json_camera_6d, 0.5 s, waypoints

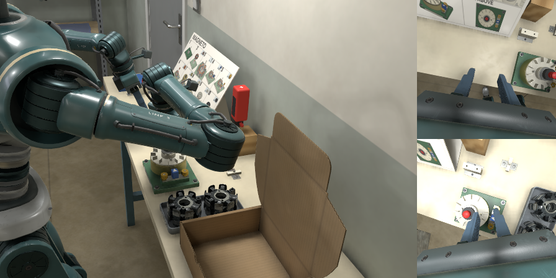R -82 -4 1177, 19 70 69, 76 35 -55, 28. L -211 -113 1347, 32 76 57, 33 47 -82, 47. Base. Camera 720, 3 -87 -49
{"right": {"position": [-0.082, -0.004, 1.177], "rotation": [0.625, -0.629, 0.461, 0.758, 0.347, -0.553], "gripper": 0.028}, "left": {"position": [-0.211, -0.113, 1.347], "rotation": [0.888, -0.449, 0.104, 0.334, 0.472, -0.816], "gripper": 0.047}, "base": [0.000, 0.000, 0.000]}

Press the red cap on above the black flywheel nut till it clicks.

{"right": {"position": [-0.016, 0.029, 1.106], "rotation": [0.618, -0.648, 0.445, 0.758, 0.343, -0.554], "gripper": 0.028}, "left": {"position": [-0.212, -0.114, 1.347], "rotation": [0.888, -0.449, 0.104, 0.334, 0.473, -0.815], "gripper": 0.047}, "base": [0.000, 0.000, 0.000]}
